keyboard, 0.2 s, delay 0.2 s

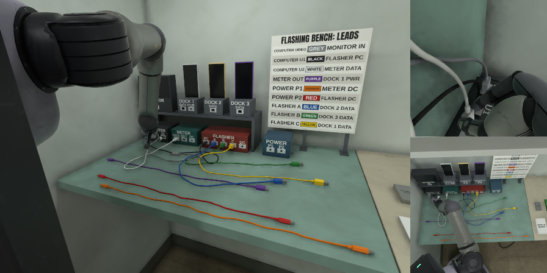R -229 329 953, 40 68 61, -82 -2 57, 4, tips 15 27 104, 13 49 106, 6 38 53, -8 37 47. Base. Camera 362, -2 33 95, 100 5 0

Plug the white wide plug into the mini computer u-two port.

> x4
